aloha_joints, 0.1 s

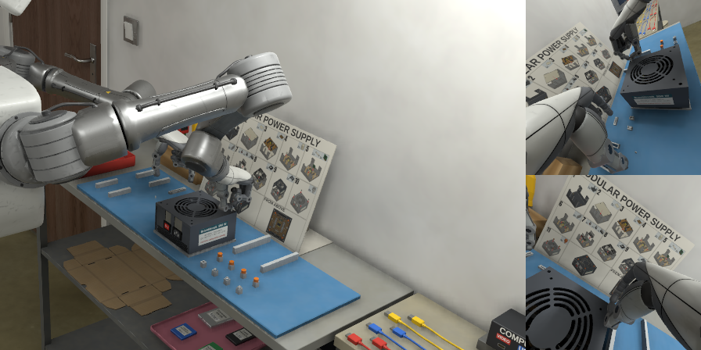R joints 101 40 -112 103 -136 54 -68, 649 -72 111, 14 6 -99, 99 -1 14, 0, tips 18 42 122, 20 59 124, 7 48 71, -11 45 63. L joints 58 61 -68 113 65 -46 18, 638 167 108, 0 0 -100, -63 78 0, 54, tips 11 -3 134, 16 -99 135, 7 -47 80, -11 -44 71. Torso joints 781. Base. Camera -435 -1270 922, 64 65 -41, 74 -67 9
[1.004, 1.056, -1.183, 1.971, 1.136, -0.807, 0.306, 0.52, 0.011, -0.003, 0.134, 0.016, -0.099, 0.135, 0.007, -0.047, 0.080, -0.011, -0.044, 0.071, 1.758, 0.697, -1.955, 1.797, -2.378, 0.937, -1.180, 0.00, 0.018, 0.042, 0.122, 0.020, 0.059, 0.124, 0.007, 0.048, 0.071, -0.011, 0.045, 0.063, 0.781, 0.000, 0.000, 0.000]

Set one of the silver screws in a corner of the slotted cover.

[1.004, 1.056, -1.183, 1.971, 1.136, -0.807, 0.306, 0.52, 0.011, -0.003, 0.133, 0.016, -0.099, 0.135, 0.007, -0.047, 0.080, -0.011, -0.044, 0.071, 1.753, 0.694, -1.954, 1.798, -2.384, 0.941, -1.175, 0.00, 0.016, 0.046, 0.120, 0.020, 0.055, 0.122, 0.007, 0.048, 0.071, -0.011, 0.045, 0.063, 0.781, 0.000, 0.000, 0.000]
